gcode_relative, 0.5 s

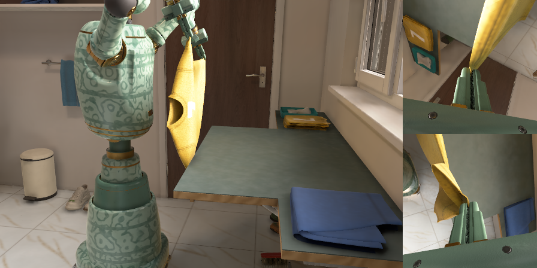R 361 -174 1293, 37 15 -92, 93 2 37, 2. L 357 165 1194, 33 44 -84, -93 -1 -37, 2. Base. Camera 647 -1556 1289, -16 95 -26, 99 17 1

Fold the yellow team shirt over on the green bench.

T1 G91 G1 X0.0 Y0.0 Z0.0 A0.0 B0.0 C0.0 S0.5
T2 G91 G1 X0.0 Y0.0 Z0.0 A0.0 B0.0 C0.0 S0.0
M100 (base) 64.4 -0.8 0.2
